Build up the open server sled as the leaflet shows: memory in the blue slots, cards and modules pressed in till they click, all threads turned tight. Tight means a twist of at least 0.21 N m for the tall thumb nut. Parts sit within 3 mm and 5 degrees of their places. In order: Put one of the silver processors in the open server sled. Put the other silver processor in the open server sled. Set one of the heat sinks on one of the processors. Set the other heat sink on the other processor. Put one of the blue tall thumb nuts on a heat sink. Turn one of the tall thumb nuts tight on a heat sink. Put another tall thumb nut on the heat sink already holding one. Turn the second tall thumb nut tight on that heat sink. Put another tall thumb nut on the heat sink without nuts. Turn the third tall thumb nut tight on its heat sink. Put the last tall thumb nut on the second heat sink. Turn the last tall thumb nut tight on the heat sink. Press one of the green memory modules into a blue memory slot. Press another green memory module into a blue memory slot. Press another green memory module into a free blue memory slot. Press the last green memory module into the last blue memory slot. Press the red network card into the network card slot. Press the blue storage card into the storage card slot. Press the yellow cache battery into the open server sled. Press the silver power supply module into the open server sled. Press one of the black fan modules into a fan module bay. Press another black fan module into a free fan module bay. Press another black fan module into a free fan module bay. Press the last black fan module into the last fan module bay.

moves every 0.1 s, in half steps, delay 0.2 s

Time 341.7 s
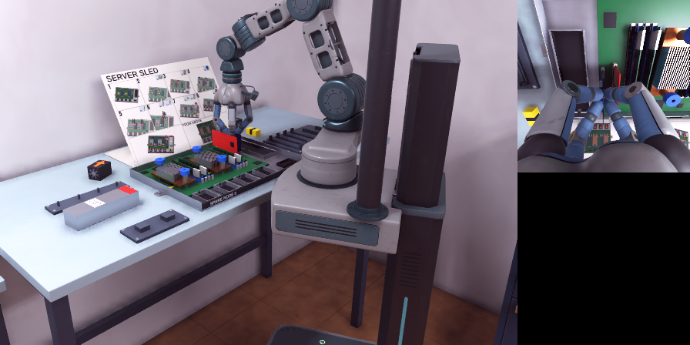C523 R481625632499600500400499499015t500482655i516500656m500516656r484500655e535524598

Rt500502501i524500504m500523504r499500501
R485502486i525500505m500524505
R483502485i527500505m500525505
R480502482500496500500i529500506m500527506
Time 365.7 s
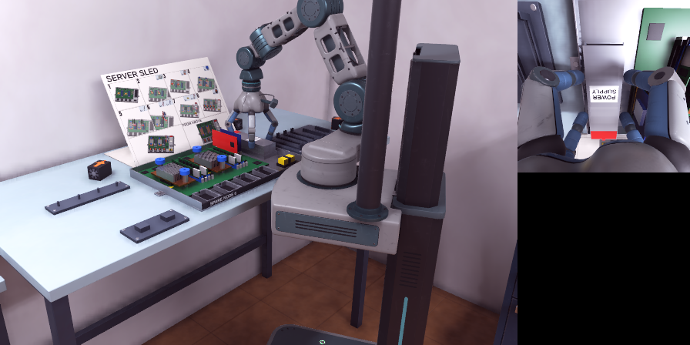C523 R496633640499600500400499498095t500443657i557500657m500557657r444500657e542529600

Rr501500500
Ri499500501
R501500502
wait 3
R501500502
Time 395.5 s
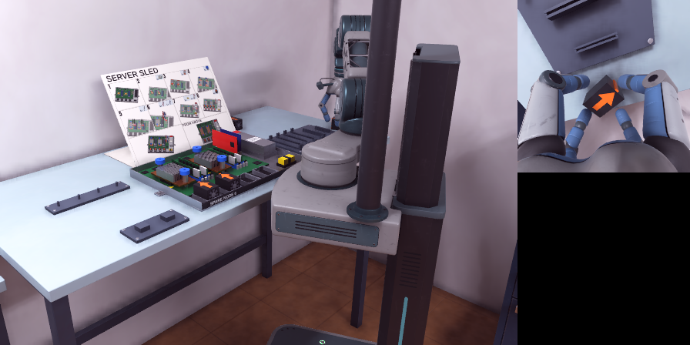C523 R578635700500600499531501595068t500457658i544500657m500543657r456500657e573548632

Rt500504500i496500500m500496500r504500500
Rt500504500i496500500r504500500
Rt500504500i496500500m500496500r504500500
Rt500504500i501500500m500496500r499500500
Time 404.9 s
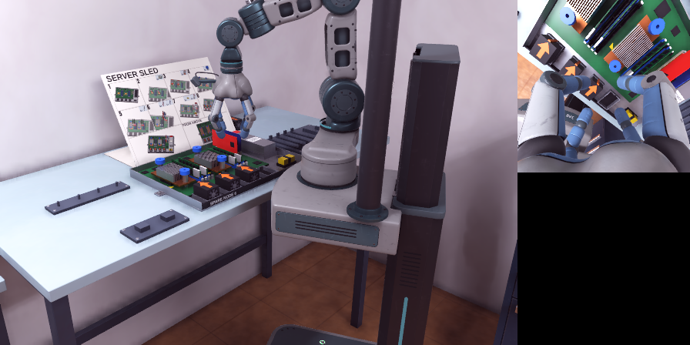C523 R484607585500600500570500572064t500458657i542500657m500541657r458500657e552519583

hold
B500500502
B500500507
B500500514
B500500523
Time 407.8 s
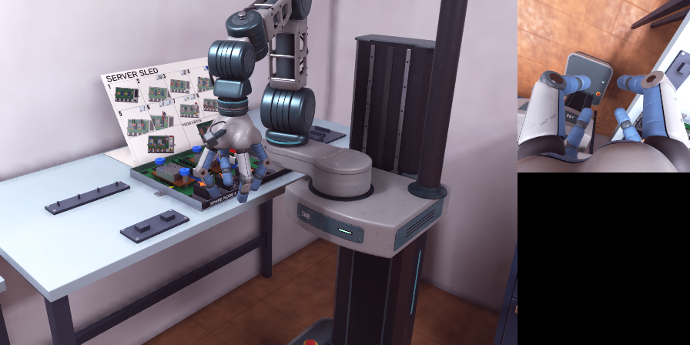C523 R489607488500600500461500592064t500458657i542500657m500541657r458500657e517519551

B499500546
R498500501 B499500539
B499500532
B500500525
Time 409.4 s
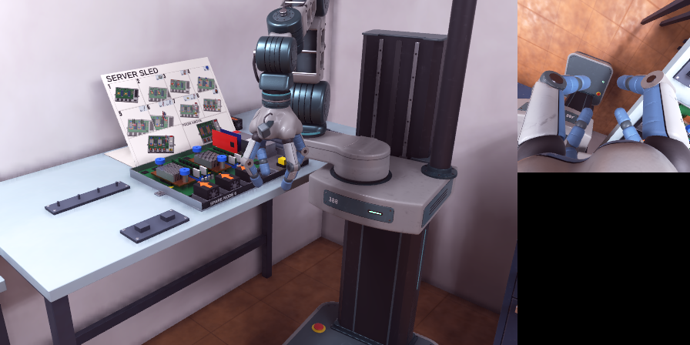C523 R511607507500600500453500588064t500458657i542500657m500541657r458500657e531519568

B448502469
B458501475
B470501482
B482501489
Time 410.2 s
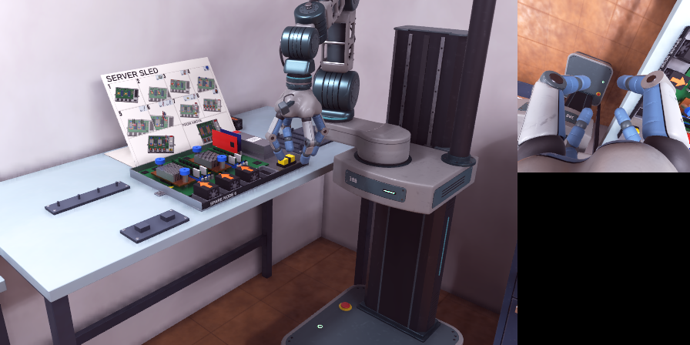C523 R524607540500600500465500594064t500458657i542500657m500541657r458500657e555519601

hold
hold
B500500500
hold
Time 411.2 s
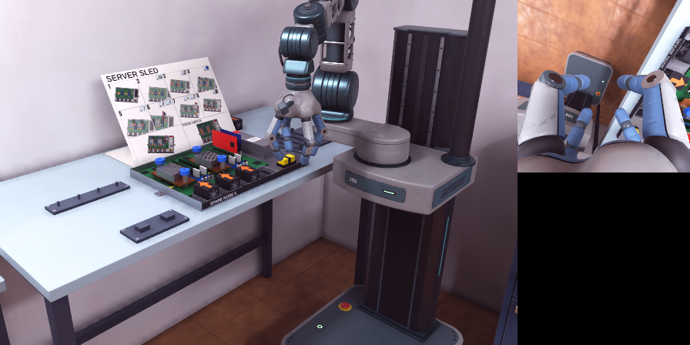C523 R524607541500600500464500593071t500455657i544500657m500544657r455500657e555518602

R493498621499476503500
R491500622499474503500
R491500625499474503500
R491500625499476503500
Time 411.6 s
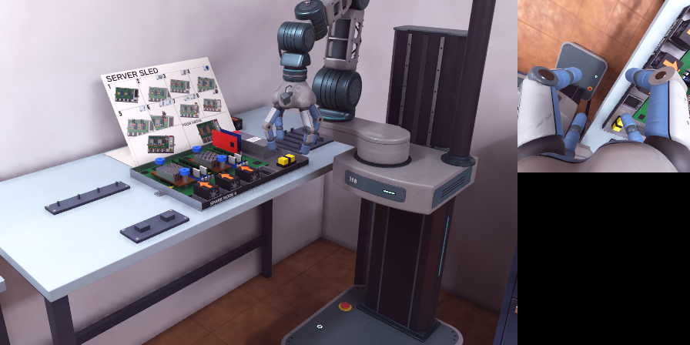C523 R523607562499600498451501587100t500440657i559500657m500559657r441500657e566520617

R491500625501476502500
R491500625501476502500
R491500625499476503500
R491500625501476504500
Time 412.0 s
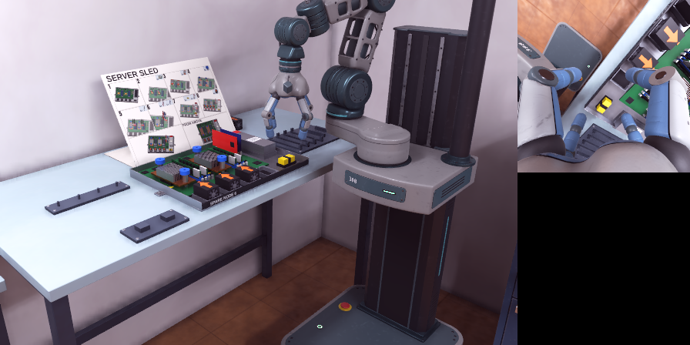C523 R521607588497600496436501577100t500440657i559500657m500559657r441500657e584521622

R491500625502476503500
R491500625502474503500
R489500626501474504500
R489500626501476504500
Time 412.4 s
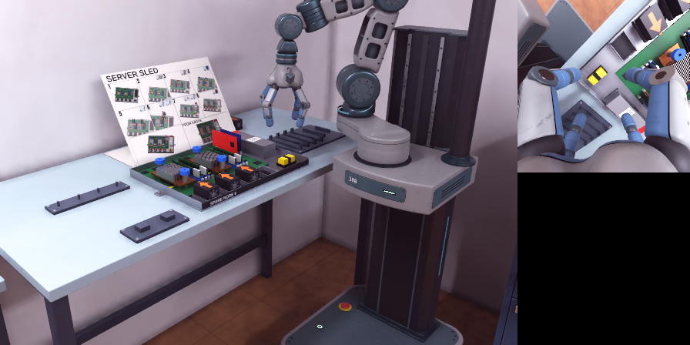C523 R520607613496600495423500564100t500440657i559500657m500560657r441500657e591520616

R489500626502476503500e452496511
R488500624502476503500e447498522
R485500624502476503500
R485502627501476504500
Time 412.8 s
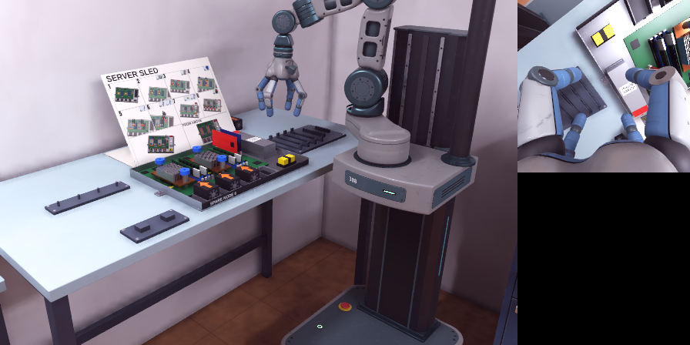C523 R518607640494600493413498549100t500440657i559500657m500560657r441500657e584518617

R479502626501476504500
R471502624502476503500
R460500619503476505500
R447500614502476506500
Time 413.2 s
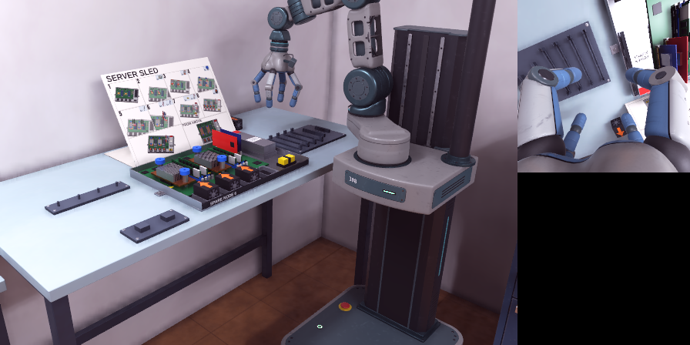C523 R515607665493599491406496533100t500440657i559500657m500560657r441500657e573520628

R429502602502476506500
R409504586501476504500
R398516567502476503500
R395532552503478505500
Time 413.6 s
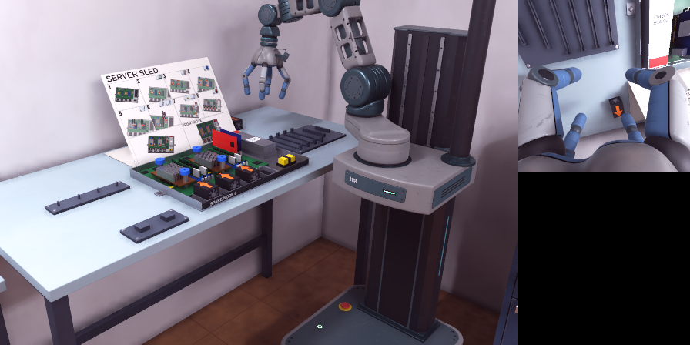C523 R506607689491599490401493516100t500440657i559500657m500560657r441500657e559528645

R413558535502482506500
R436580524501486504500e453570534
R464580515501490502500
R483564507
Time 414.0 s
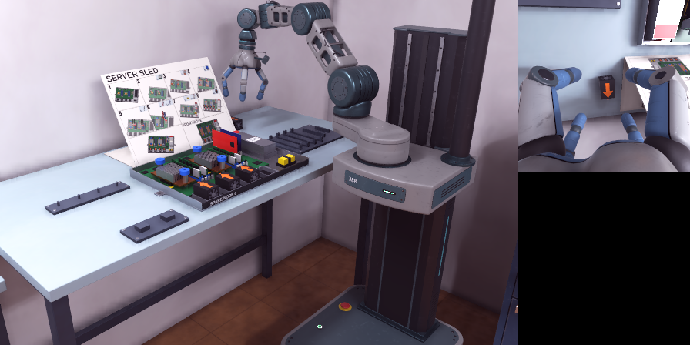C523 R487614700490599489400490500100t500440657i559500657m500560657r440500657e541543658

R492536498
R496514498501500502500
hold
hold
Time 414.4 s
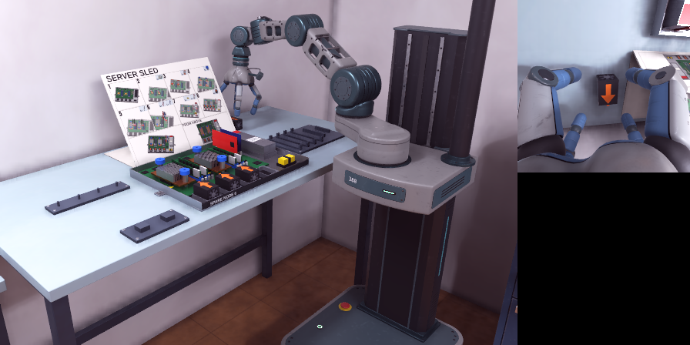C523 R482627702490599489401490495100t500440657i559500657m500560657r440500657e538551661

hold
hold
R499506498
R499514498
R500526500
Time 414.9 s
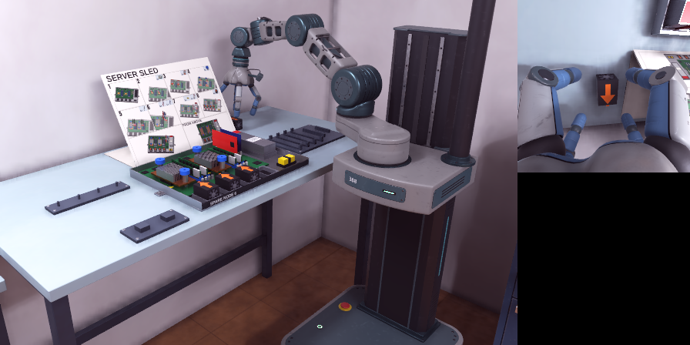C523 R482627702490599489401489495100t500440657i559500657m500560657r440500657e539550661

R498534501
R498532501
R500522500
R500512500
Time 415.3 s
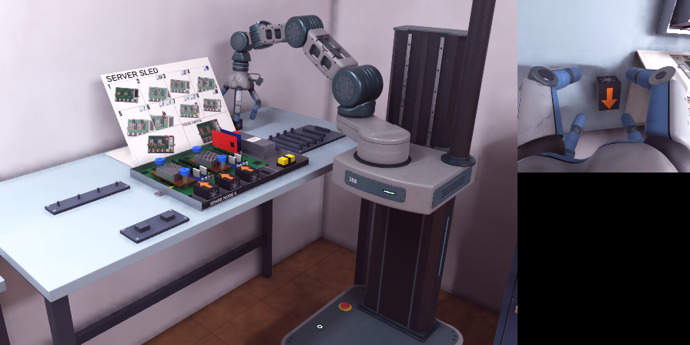C523 R482632702490599489401489495100t500440657i559500657m500560657r440500657e538552661

R500506500
hold
hold
R501500502
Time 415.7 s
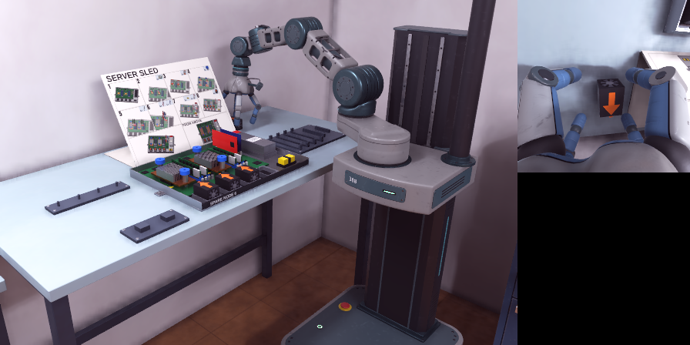C523 R482635702490599489401489495100t500440657i559500657m500560657r440500657e538553661

Rt500505500i495500500m500495500r505500500
R500500500
Rt500505500i495500500m500495500r505500500
Rt500505500i495500500m500495500r505500500
Rt500505500i495500500m500495500r505500500
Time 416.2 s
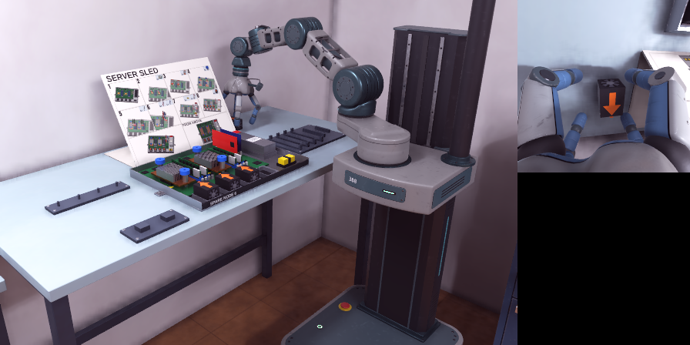C523 R482635703490599489401489495094t500444657i556500657m500557657r443500657e538553661

Rt500505500i495500500m500495500r505500500
Rt500505500i495500500m500495500r505500500
Rt500505500i495500500m500495500r505500500
Rt500505500i495500500m500495500r505500500
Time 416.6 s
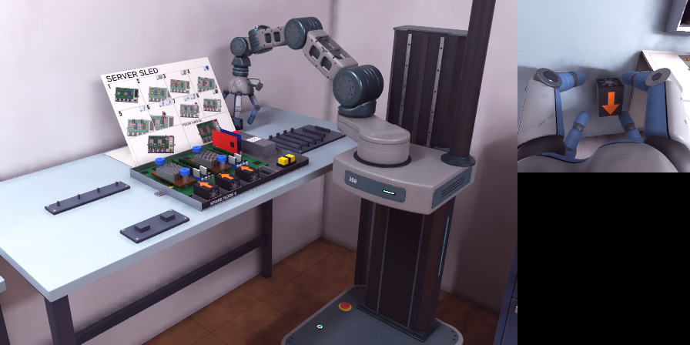C523 R482635702490599489401489495084t500450657i551500658m500552657r449500657e538553661

Rt500505500i499500500m500501500r505500500
Rt500505500i501500500m500501500r505500500
Rt500505500m500502500r505500500
Rt500505500r505500500
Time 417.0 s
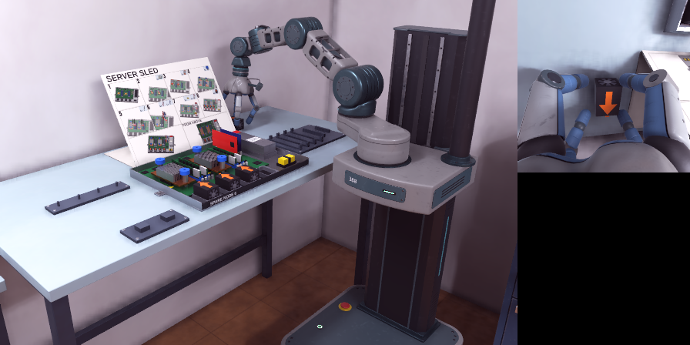C523 R482635702490599489401489495074t500456658i547500658m500548657r454500658e538553661

Rt500505500r505500500
Rt500505500r505500500
Rt500505500r505500500
Rt500505500r505500500
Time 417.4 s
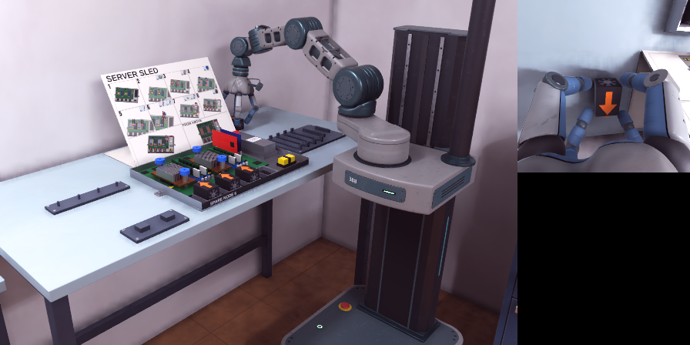C523 R482635702490599489401489495069t500462658i548500658m500549657r460500657e538553661

Rt500505500r505500500
Rt500505500r505500500
Rt500505500r505500500
Rt500505500r505500500
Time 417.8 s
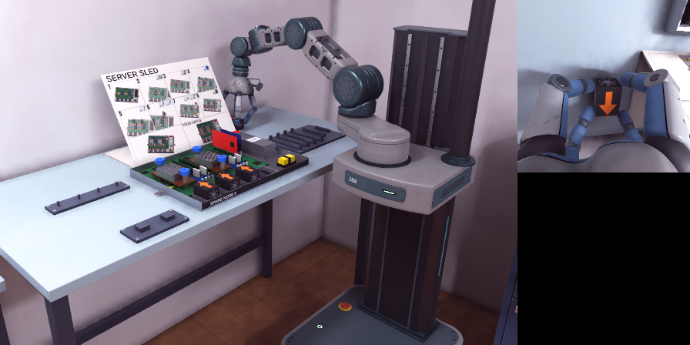C523 R482635702490599489401489495063t500468658i548500658m500549657r465500657e538553661

Rt500505500r505500500
Rt500505500r501500500
Rt500505500
Rt500505500
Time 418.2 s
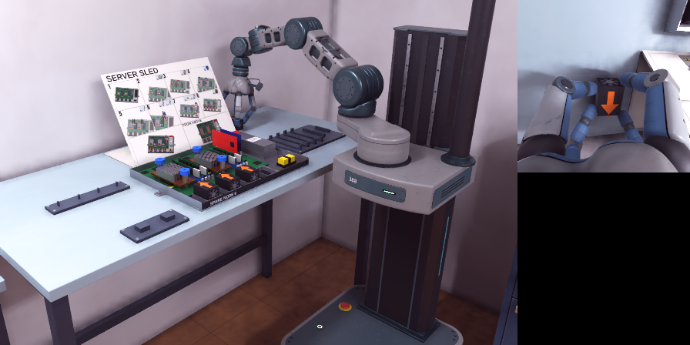C523 R482635702490599489401489495057t500474658i548500658m500550657r470500658e538553661

Rt500503500
Rt500506497i489500498m500488498r511500496
Rt500511494i478500495m500477495r521500491
Rt500516491i471500491m500469491r528500486
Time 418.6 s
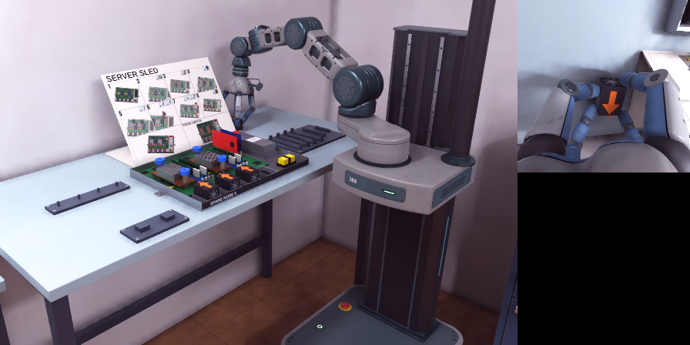C523 R482635702490599489401489495053t500479658i548500658m500551658r470500658e538553661

Rt500513493r525500487
Rt500510494m500469490
Rt500508496r522501489
Ri474501491r522501489
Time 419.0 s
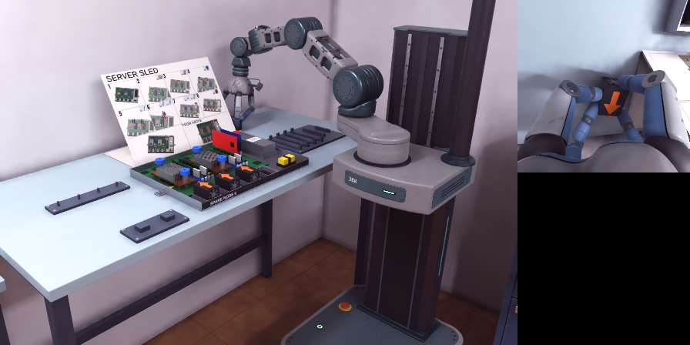C523 R482636702490599489401489495044t500485654i543500657m500548657r476500656e538553661

Ri474501491r522501489
Ri474502491r522501489
Ri475502491r522502489
Rt500507496i474502491r522502489
R500494500i474502491r522502489
R503474498i475503491r522503489
R509448496501498502500i475503491r522503489
R533430485i474503491r522503489
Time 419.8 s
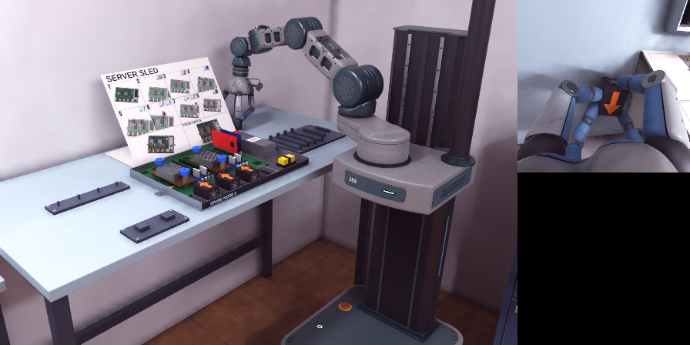C523 R482635702490599489401489495044t500485654i543500657m500548657r476500656e538553661

R561426473500498500500t500507497i474504491r522503489e561438476
R588446459499496498500i474504491r522504489e583432465
R604470446499496498500i474504491r522504489e593432456
R598490426499494498500i474504491r522504489e585430440
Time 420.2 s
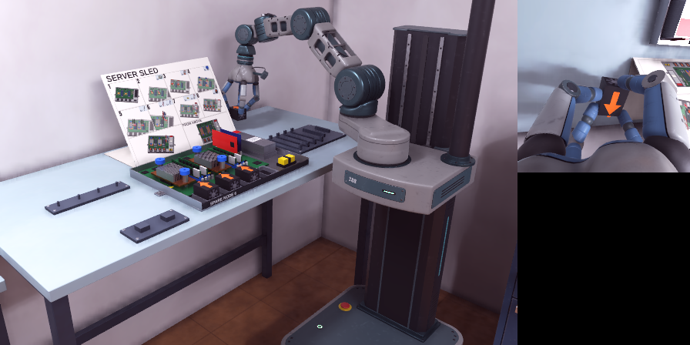C523 R488623700489599490401489494044t500485654i543500657m500548657r476500656e545543658

R581496406t500506497i474505491m500468489r522504489e567432428
R556500390499494498500i474505491r522504489e551440422
R537500380i474505491r522505489e543454425
R521500374497496499500i474505490r522505488e537468429
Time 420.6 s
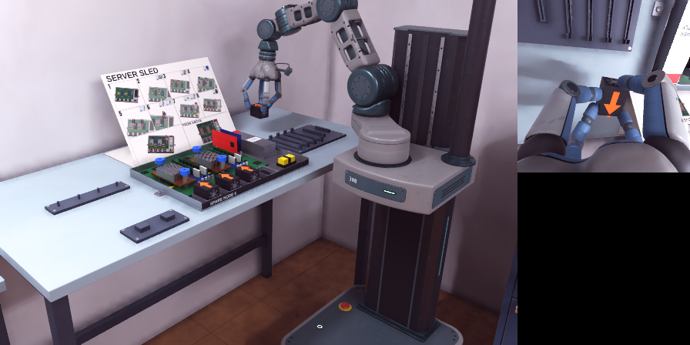C523 R507619685490599490401489491044t500485655i543500657m500548657r476500656e562529645

R510500372497494499500i474505490r522505488e532474433
R501500374t500505497i474505490r522505488
R494500374499496498500i474505490r522505488
R494500374499494498500t500505498i474505491r522505489
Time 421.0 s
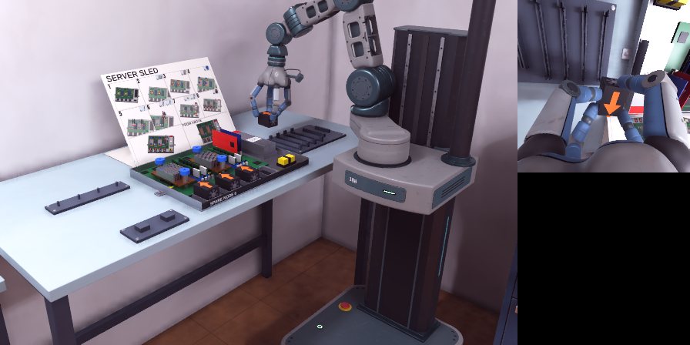C523 R513619660490599489401488487044t500485655i543500657m500548657r476500656e571521630

R492498375i474506491r522505489
R492500375497496499500i474506490r522505488
R492502375497494499500t500504498i474506491r522506489
R492504375i474506491r522506489e505500497
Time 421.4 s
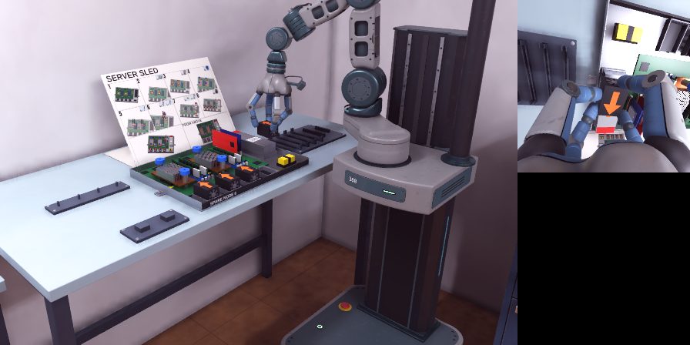C523 R511619633491599489402489484044t500485655i543500657m500548657r476500656e576518619

R493510376497496499500i474506490r522506488e492500506
R495522385498496501500i474506490r522506488e473500504
R494534398498494501500i474506490r522506488e459502494
R496542430i474506491r522506489
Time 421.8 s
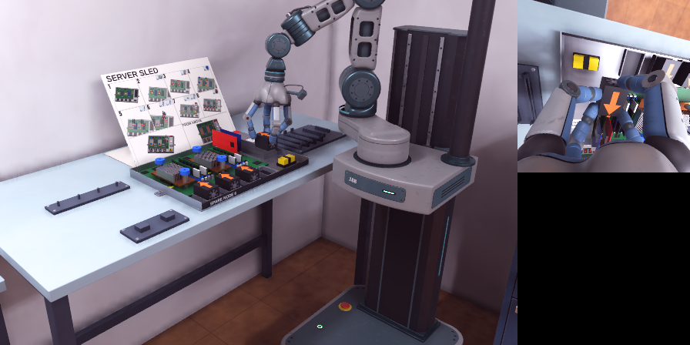C523 R510620607491599489402489481044t500485655i543500657m500548657r476500656e577518617

R498542465t500503499i474507491r522506489
R499528491i474507491m500468489r522506489
Ri474507490r522507488
R500500500i474507490r522507488
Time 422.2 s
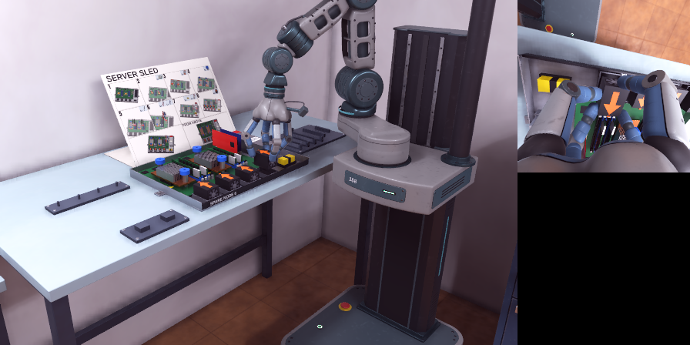C523 R509628592491599488403489479044t500485655i543500657m500548657r476500656e569519615

Ri474507490r522507488
Rt500503499i474507490r522507488
R500500500500498500500i474507490r522507488
R500502500501496497500t500502499i474507490r522507488
R500504500501496497500i474507490r522507488
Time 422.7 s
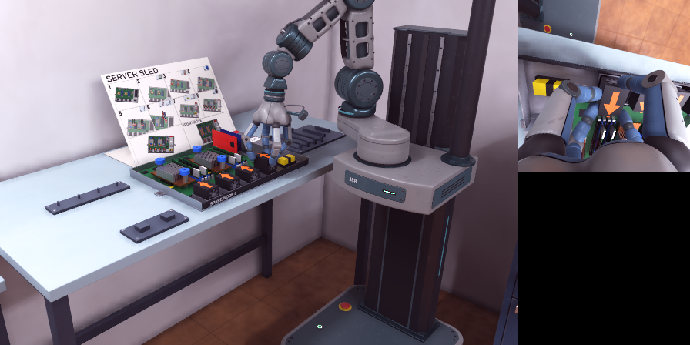C523 R509630592491599488403489479044t500484655i542500657m500548657r476500656e568519615

R498506501i474507490r522507488
R500508500i474508490r522507488
R500508500i474508490r522507488
R500508500i474508490m500468488r522508488
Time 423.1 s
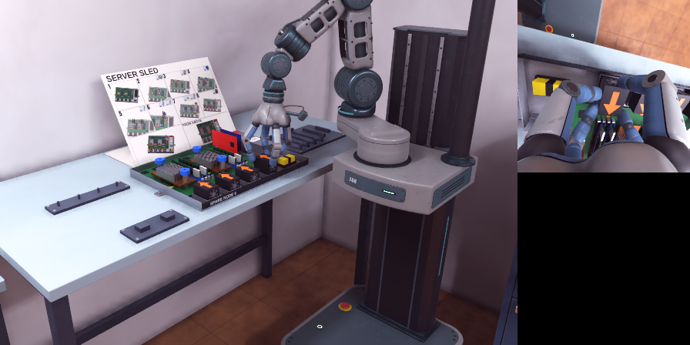C523 R509631592493599488403490477045t500484655i542500657m500548657r476500656e566519615

R500510500i474508490r522508488
R500510500i474508490m500469489r522508488
R500510500i474508490m500470489r522508488
Ri474508490r522508488
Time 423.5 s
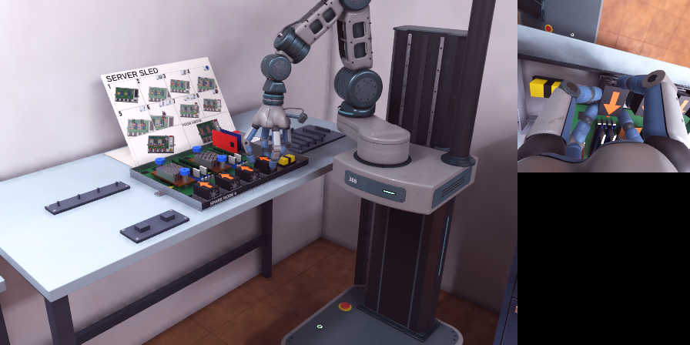C523 R509633592493599488403490477044t500484655i542500657m500547657r476500656e565519614

R502504499i474508490m500469489r522508488
Ri474508490r522508488
R500502500i474508490r522508488
Ri474508490m500470489r522509488
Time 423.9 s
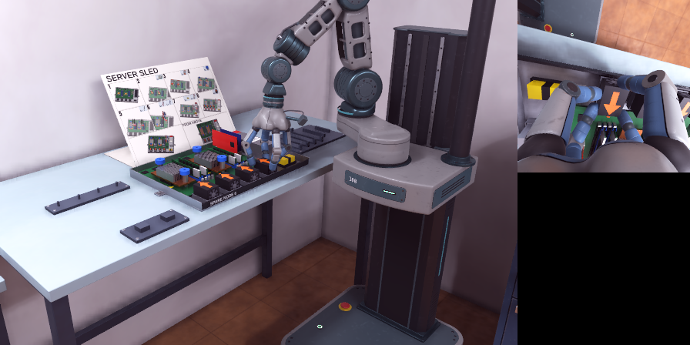C523 R509634592492599488403490477044t500484655i542500657m500547657r476500656e563519614

Rt500504498i469508487m500458482r526508485
R500506500t500512493i458507478m500448472r537508475
R500512500t500513493i456507477m500447471r538507474e496506501
R502516499i456507477r538507474e493508500
R502520499500500500500i457507477m500452476r538508473e489508498
R500524500t500521485i458500479m500454479e483506497
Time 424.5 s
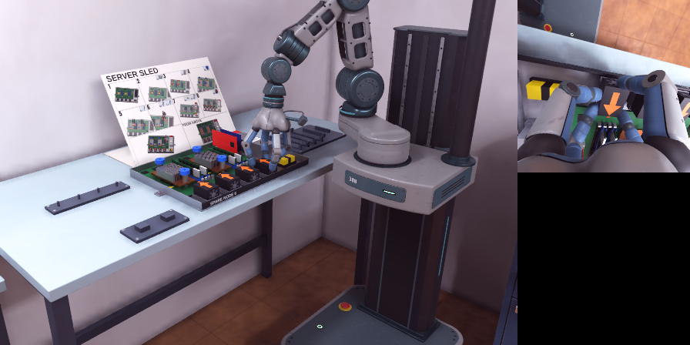C523 R509634592492599488403489477043t500486654i542500656m500547656r477500656e563520614

R500526500r538500473e481506496
R500526500t500520486e478506493
Rt500518488i459500480r536500475e481506494
hold
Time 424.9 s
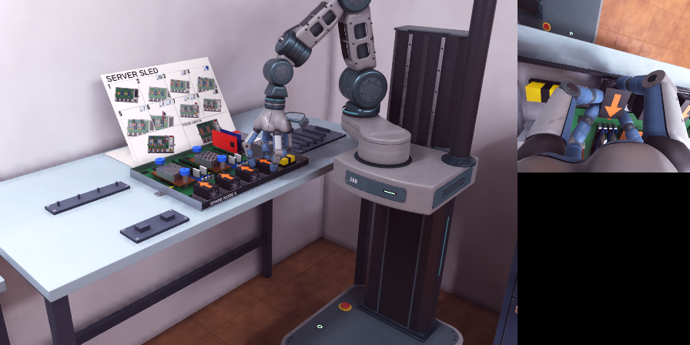C523 R509635592491599488404488476041t500489651i540500655m500549656r479500654e564520614

hold
hold
R494510499
R494502499t500513492i469500487m500462487r527500483
R493502500t500504498i489500497m500486498r510500496
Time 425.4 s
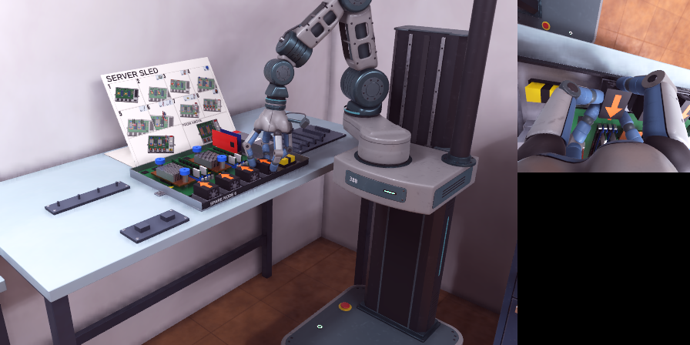C523 R509635592490599487404488476041t500489651i540500655m500549656r480500653e564520614

R492502503t500499500i501500500m500501500r499500500
Rt500497500i503500500m500503500r497500500
R491502504t500496500i504500500m500504500r495500500
Rt500467504i518500501m500517500r474500502
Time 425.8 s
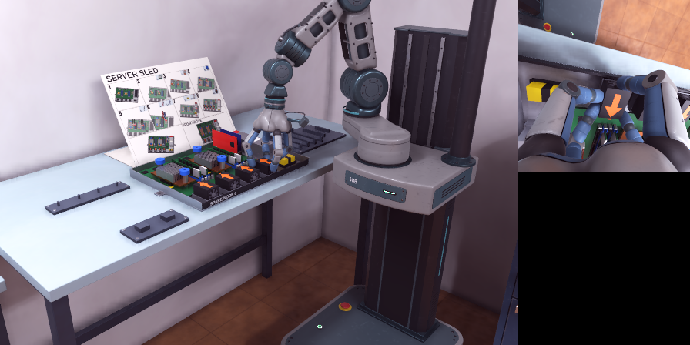C523 R509635592492599488404489476045t500487652i542500656m500551657r479500654e564520614

R493496500t500459505i526500501m500524500r463500503
R497474499t500468504i525500501m500515501r465500502
R500448500i508500500m500502500r485500501
R501416502502500499500i495500500m500493500r499500500
